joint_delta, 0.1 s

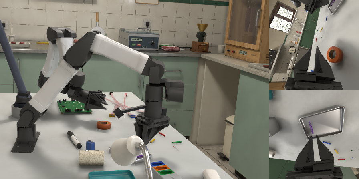R joints -14 37 73 69 90 -47, 442 -427 845, 1 -1 -100, -54 84 -1, 14. L joints 63 28 136 -63 118 108, 332 -136 889, 82 -55 -16, -25 -10 -96, 15. Camera 262 -1534 1277, 13 97 -22, 99 -12 6

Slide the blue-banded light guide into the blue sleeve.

R545503462519510594500
